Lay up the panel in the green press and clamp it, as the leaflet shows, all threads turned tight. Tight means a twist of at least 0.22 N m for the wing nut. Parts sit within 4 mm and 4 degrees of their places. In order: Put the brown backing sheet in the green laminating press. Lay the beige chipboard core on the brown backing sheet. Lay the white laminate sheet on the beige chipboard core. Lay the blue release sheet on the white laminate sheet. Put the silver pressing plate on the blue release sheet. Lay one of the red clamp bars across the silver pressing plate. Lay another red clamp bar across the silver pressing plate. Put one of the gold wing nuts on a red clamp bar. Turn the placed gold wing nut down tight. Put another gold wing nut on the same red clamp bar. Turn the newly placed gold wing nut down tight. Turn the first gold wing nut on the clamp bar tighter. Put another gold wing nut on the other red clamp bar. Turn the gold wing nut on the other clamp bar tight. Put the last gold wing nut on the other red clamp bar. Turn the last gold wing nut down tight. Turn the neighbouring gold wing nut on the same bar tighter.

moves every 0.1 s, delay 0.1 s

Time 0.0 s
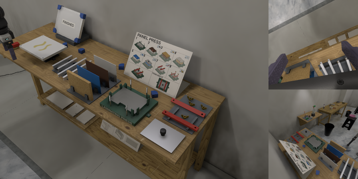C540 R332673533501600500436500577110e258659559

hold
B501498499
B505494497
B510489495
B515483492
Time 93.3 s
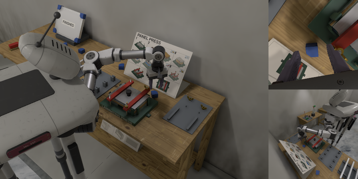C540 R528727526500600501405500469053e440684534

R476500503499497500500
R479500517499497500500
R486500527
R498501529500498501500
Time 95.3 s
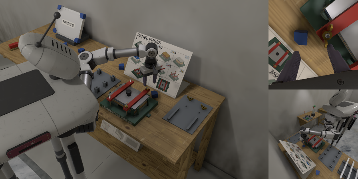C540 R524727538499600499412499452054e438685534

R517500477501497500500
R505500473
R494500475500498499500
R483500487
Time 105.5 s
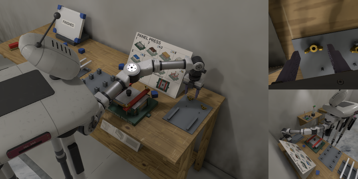C540 R585746529501600500581500442055e495691516

R499515499
R500507499
hold
hold
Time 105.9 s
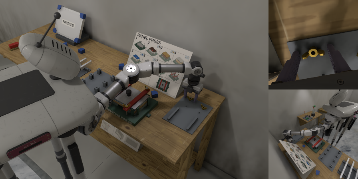C540 R584751529501600500582499442055e495693517

R500499500500500500475
hold
hold
hold
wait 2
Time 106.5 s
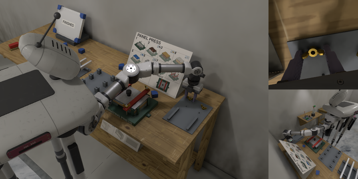C540 R584750529501600500582499442042e495693517

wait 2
R500488500
R498474500500498500500
R488459498500494500500
R475450497500489500500
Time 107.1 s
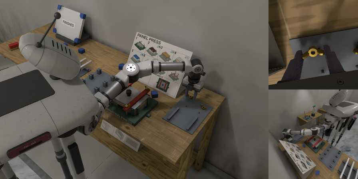C540 R584743529501600500583499444042e493688517

R464446496500485500500
R456451494499482500500
R447466492499479501500e449481518
R439480491499477501500e443495523
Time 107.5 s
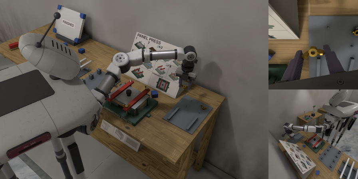C540 R567721526501600500594499465042e474675523

R435491491499476500500e438500522
R433497490499475500500e436500516
R432500490499475501500e437506512
R432500491499476501500e437504506
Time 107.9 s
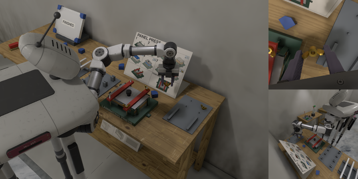C540 R539717522502600501600498501042e446675530

R432500491499476501500e434498498
R432500490499475501500e433494490
R432500489499475501500e432496484
R433500490499476501500e432498479
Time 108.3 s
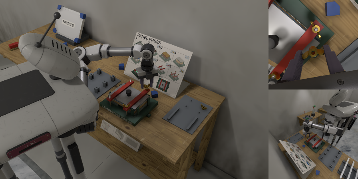C540 R509717518501600501593499537042e416674526

R433500490499476500500e432502473
R433500490499476500500e433505466
R436500491499477501500e438507462
R443500492499479501500e446509462
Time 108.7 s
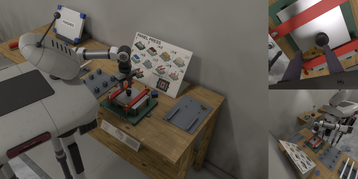C540 R480718513501600501574498567042e388675512

R458500493499484500500e461507468
R473500496500490500500e475498472
R487500498e489495483
hold
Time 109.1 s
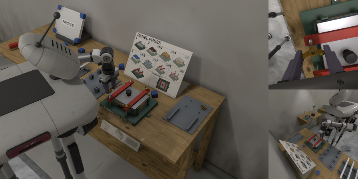C540 R464718510501600501559499581042e375676500

hold
hold
R501509500
R502517499
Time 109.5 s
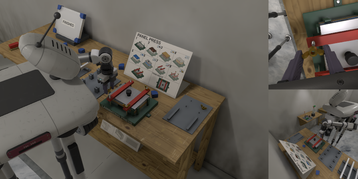C540 R464718510501600501559499581042e375676500

R502516499
R501512500
R500510500
R500509500
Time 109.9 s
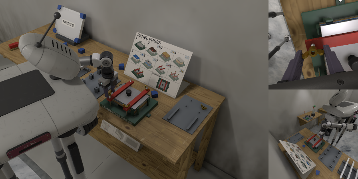C540 R465725510501600501559499581042e375678501

R500509500
R500508500
R500506500
R500504500500503500500
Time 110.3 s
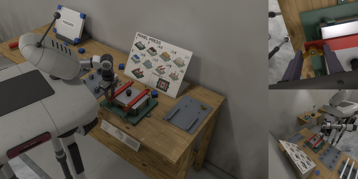C540 R465728510501600501559499581042e375679501

R500504500500523500500
R500504500499544500500
R500504500499554500500e503527516
R500504500500556500500e503516509
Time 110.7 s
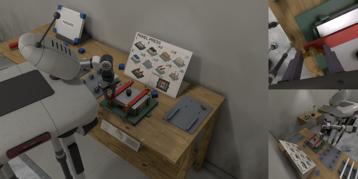C540 R464728510501600501587499549042e375687506

R501504500500556500500e500506503
R501504500500552500512e499498498
R501504500499533500500e499495497
hold
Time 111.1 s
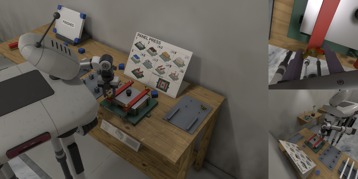C540 R464728510501600500597499475042e375687506

R502504500500502500500
hold
hold
hold
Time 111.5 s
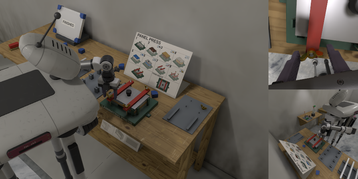C540 R465729510501600500595499470054e376687506

hold
hold
hold
R499500500
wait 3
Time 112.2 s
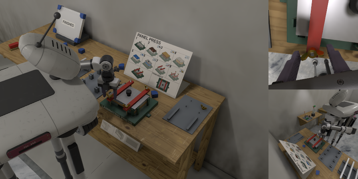C540 R464729510501600500595499470054e375687506

R493495490
R485491481500499500500
R477494487e480502476
R474499501e477499468
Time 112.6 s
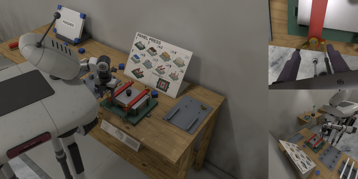C540 R458727505501600500596500471054e370687500

R476500513499502500500e482509478
R482500521499504500500e491516493
R495501528500505500500e501500501
R508501530500505501500e510478505
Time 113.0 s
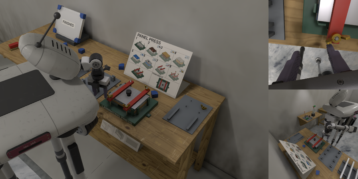C540 R451727513501600499594499466054e365690494

R519500523501505501500e517476513
R525500512501505500500
R523500495500505500500
R517500482500504499500
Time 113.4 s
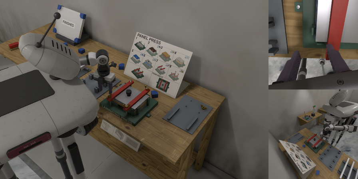C540 R460727518500600499591500459053e373682501

R504500474500504499500
R491500472500505500500
R480500481500505500500
R475500494500505500500
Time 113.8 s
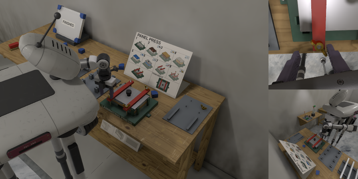C540 R458727509500600500588500453054e369684497

R478501510500505500500
R486501522499505500500
R500501528499505500500e505492503
R514500528500505501500e514478511
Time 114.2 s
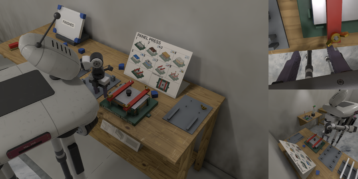C540 R452727516501600499584499446054e366687494

R523500518501504501500
R527500507501504500500
R522500491501505499500
R513500478500505499500
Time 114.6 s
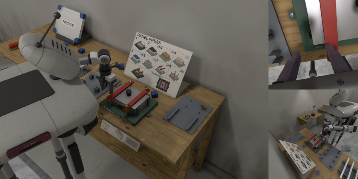C540 R462727519500600500580500440053e374682502

R499500473500504500500
R486500475500504500500
R476500486500505500500
R474500499499505500500
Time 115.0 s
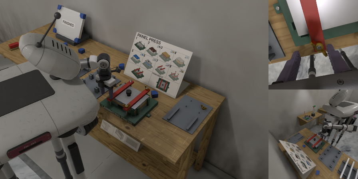C540 R457727510500600500576500435054e369684497

R481501514499505500500
R491501524500505500500
R506500528500505500500
R519500525500505500500
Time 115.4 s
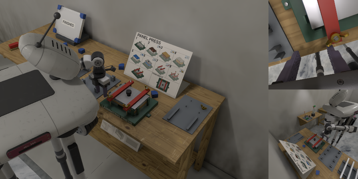C540 R454727518501600499570499429054e368689497

R527501513500505500500
R528500500501504500500
R519500485501504500500
R508500476500505500500
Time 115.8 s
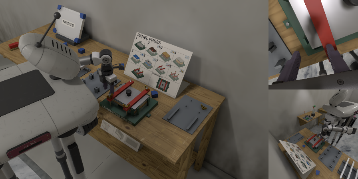C540 R464727519500600500565500424053e376686506

R494500475500505499500
R481500479500504499500
R473500490499505500500e477509476
R474500504499505500500e480500473
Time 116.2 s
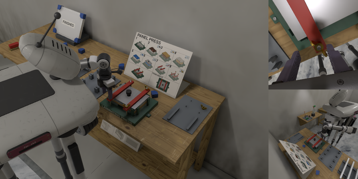C540 R458728511501600500559500419054e370688500

R484501518500505500500e490497484
R496501526500505501500e503500504
R512500526500505501500
R524500520500505500500
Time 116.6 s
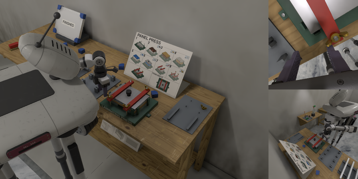C540 R456728520500600499553499415054e370687500

R529500507500504500500
R527500494501504500500
R514501482
R501500476
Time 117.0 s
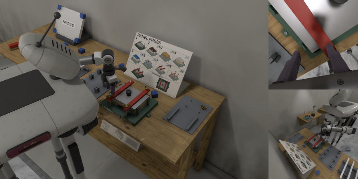C540 R466728519500600500548500412053e377684507

R499498478
R503497484
R504498492
R501499497499500500500
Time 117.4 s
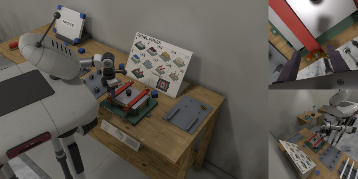C540 R466727512500600500548500412054e377683506

R500500500
hold
R500498500
R501488500
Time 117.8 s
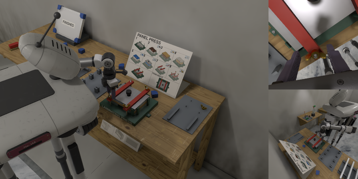C540 R466727512500600499548499412054e377683506

R506480500
R526482500500499500500
R548489500e546483531
R561496499500498500500e561489539
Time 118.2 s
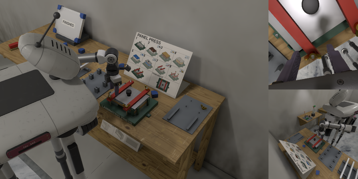C540 R477720512500600499549499413054e388676513

R566500499e568497539
R567500499501498500500e571500534
R568501499501497500500e570496523
R568501499e570502518
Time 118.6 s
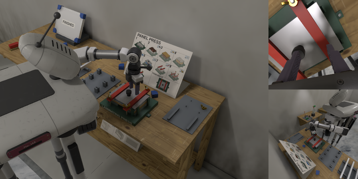C540 R506719512499600499552500414054e419674527

R567500499500498499500e569508514
R567501499500498499500e567504506
R567501499501498499500e565499497
R568501500501498499500e564499491
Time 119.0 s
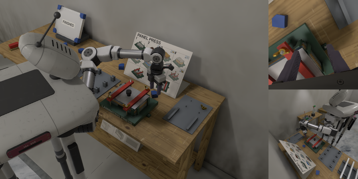C540 R536719511500600499554499416054e449676530

R568501500501497499500e564502487
R567500500
R567500500501498499500
R568501500501498499500
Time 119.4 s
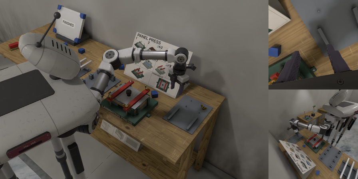C540 R565719511500600499557499418054e477677522

R567503500501498499500
R561511500501498499500
R555520501501498499500
R545531501
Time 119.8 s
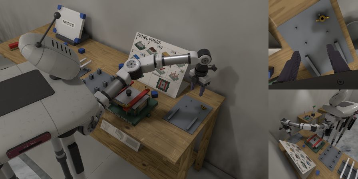C540 R592723511500600499559499420054e504683505

R534539501501499500500
R522534502
R514523502501499499500
R506512502
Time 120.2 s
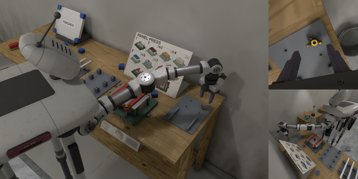C540 R603737511500600500561500421054e515692494

hold
R500501501
hold
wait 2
R497507499
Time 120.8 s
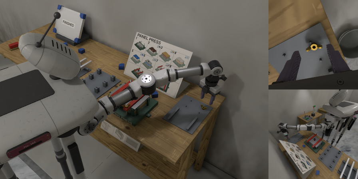C540 R603738511500600500561500421054e515693494

R495515497499499500500
R494523496
R495527496
R497523498
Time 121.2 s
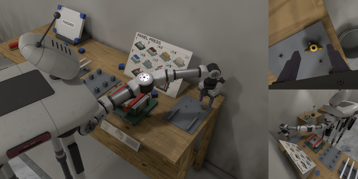C540 R601745510500600499561499421054e511696501

R499515500
R500507500
hold
hold
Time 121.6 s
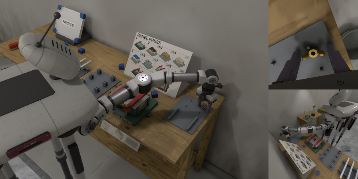C540 R601751509501600499561499421054e511698502

R500499500500500500476
hold
hold
hold
hold
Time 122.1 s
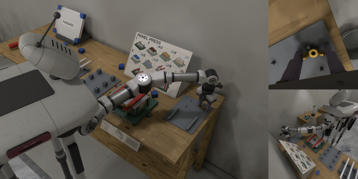C540 R601751509501600499561499421042e511698502

hold
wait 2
R500489500
R498476500
R489462503500499500500
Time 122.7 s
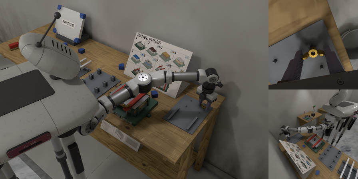C540 R601746509501600499561499421042e511695502

R479453508500498501500
R470449512500498501500e473468517
R463453513500498500500
R454464517499497500500
